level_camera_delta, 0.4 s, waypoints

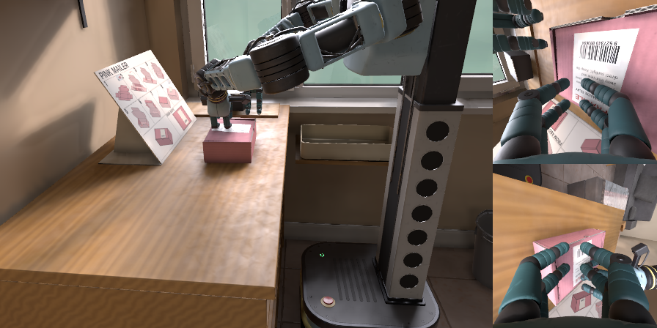R 13 336 1177, -3 67 -74, -3 -75 -67, 14, tips 19 -15 131, 19 15 131, -19 16 131, -19 -16 131. L -80 354 1118, 5 74 67, -7 68 -73, 15, tips 19 16 131, 19 -15 131, -19 -15 131, -19 15 131. Base. Camera 1181, -1 41 91, 100 3 0

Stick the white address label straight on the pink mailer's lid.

R508468591500500500499t500501500i500500500m500500500r500500500 L514506498499500499513t500513503i500500500m500500500r500519504 B500500500
